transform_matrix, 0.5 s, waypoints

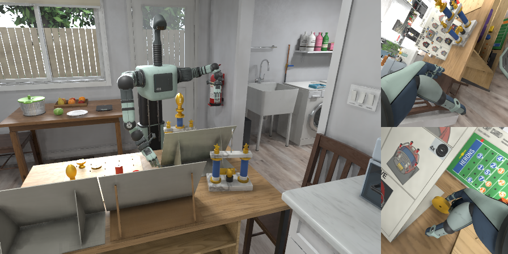R 531 -264 833, 3 36 -93, 99 -10 -1, 49, tips 13 -3 104, 13 82 105, 5 37 62, -8 34 55. L 217 401 1048, 0 1 -100, -77 64 0, 81, tips 13 10 103, 18 -89 104, 3 -90 105, -11 -90 102. Base. Camera 1644 -787 1507, -78 52 -34, 55 83 1
right matrix: 0.097 0.995 0.031 0.531 0.928 -0.102 0.359 -0.264 0.360 -0.007 -0.933 0.833; gripper: 0.049; thumb: 0.013 -0.003 0.104; index: 0.013 0.082 0.105; middle: 0.005 0.037 0.062; ring: -0.008 0.034 0.055
left matrix: -0.637 -0.771 0.005 0.217 -0.771 0.637 0.009 0.401 -0.010 0.002 -1.000 1.048; gripper: 0.081; thumb: 0.013 0.010 0.103; index: 0.018 -0.089 0.104; middle: 0.003 -0.090 0.105; ring: -0.011 -0.090 0.102
base: 0.000 0.000 0.000

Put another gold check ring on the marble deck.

right matrix: 0.098 0.995 0.031 0.520 0.928 -0.102 0.359 -0.280 0.361 -0.007 -0.933 0.832; thumb: 0.013 -0.003 0.105; index: 0.012 0.082 0.106
left matrix: -0.637 -0.771 0.004 0.218 -0.771 0.637 0.011 0.401 -0.011 0.003 -1.000 1.048
